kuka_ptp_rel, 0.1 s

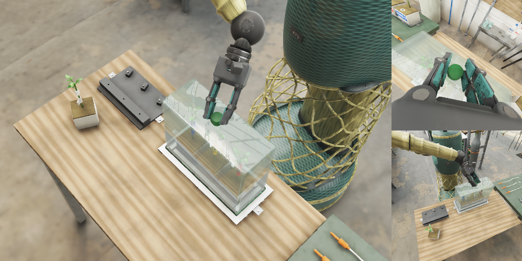R joints 126 20 71 129 54 53 94, 605 190 296, 64 47 -60, 59 -80 0, 33. Torso joints 588. Camera 973 753 1248, -26 -48 -84, -87 49 -1

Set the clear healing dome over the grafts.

PTP_REL {A1 -0.07, A2 0.01, A3 -0.04, A4 0.10, A5 -0.18, A6 0.06, A7 0.13}
GRIP(23.4)
